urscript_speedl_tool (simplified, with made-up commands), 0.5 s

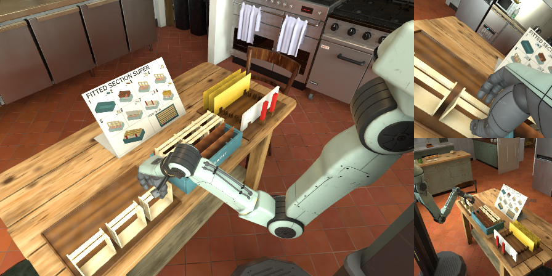R -157 748 530, -2 100 1, -76 -3 65, 44, tips 19 24 149, 31 87 150, 8 88 150, -13 49 80. Base. Camera 871, 2 69 72, 100 -2 0

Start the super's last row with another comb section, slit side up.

speedl(in_tool([0.000, 0.000, 0.000, 0.00, 0.00, 0.00]), a=5)
rq_move(195)
set_thumb([0.000, 0.016, 0.000])
set_index([0.000, -0.019, 0.000])
set_middle([0.000, -0.021, 0.000])
set_ring([0.000, 0.000, 0.000])
set_base([0.000, 0.000, 0.000])
